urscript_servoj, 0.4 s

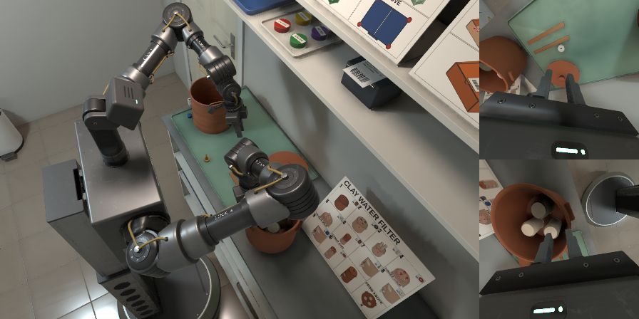R joints 115 10 -112 127 -69 8 118, 413 -121 240, 9 -11 -99, -99 8 -10, 25. L joints 117 36 -115 122 -59 6 145, 488 191 269, 15 -20 -97, 52 85 -10, 28. Torso joints 850. Base. Camera 145 -629 1317, 22 54 -81, 93 -37 1
servoj([2.0145, 0.1817, -1.9592, 2.2211, -1.2117, 0.1336, 2.0591]) # right
rq_move(196) # right
servoj([2.0434, 0.6264, -2.0143, 2.1264, -1.0233, 0.1109, 2.5263]) # left
rq_move(191) # left
set_torso([0.850])
set_base([0.000, 0.000, 0.0000])

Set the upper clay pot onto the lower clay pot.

servoj([2.1070, 0.1979, -2.0526, 2.3600, -1.1962, 0.0949, 1.5031]) # right
servoj([1.9644, 0.3797, -1.9344, 2.0271, -0.9215, -0.0230, 2.4881]) # left
set_torso([0.851])
set_base([0.000, 0.000, -0.0004])
